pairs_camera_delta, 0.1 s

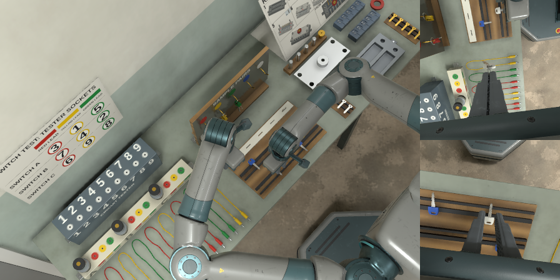R 246 96 1804, 8 34 94, -70 69 -19, 20. L 49 71 1563, 8 35 93, 71 64 -30, 1. Base. Camera 1813, -8 -34 -94

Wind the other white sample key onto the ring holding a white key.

R: position x=+1 y=+3 z=+7 | L: position x=+0 y=+0 z=+0 rotation rx=-0.1 ry=-0.1 rz=+0.0 grip=-1 | base forward=+0 left=+0 turn_left=+0.0
